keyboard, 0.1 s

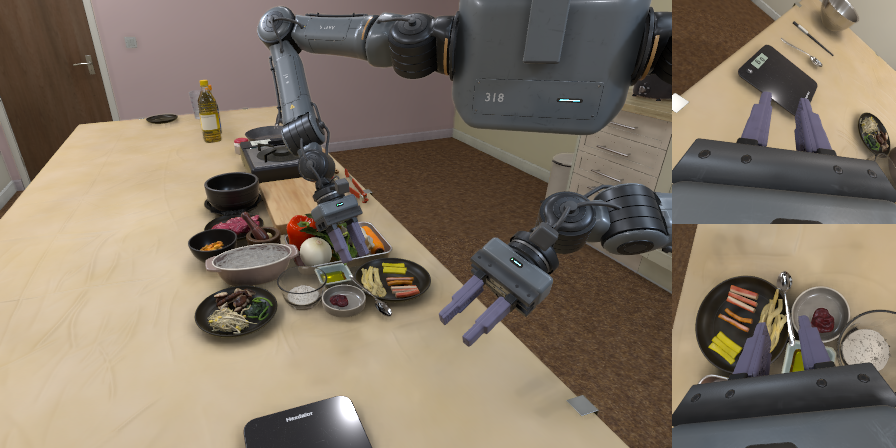R 25 489 833, 37 78 -51, -81 0 -59, 35. L 152 389 470, -76 49 -43, -60 -28 75, 30. Base. Camera 580, -1 45 89, 100 3 0

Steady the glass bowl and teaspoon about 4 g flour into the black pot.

R> d4 f6 s6 j2 x17
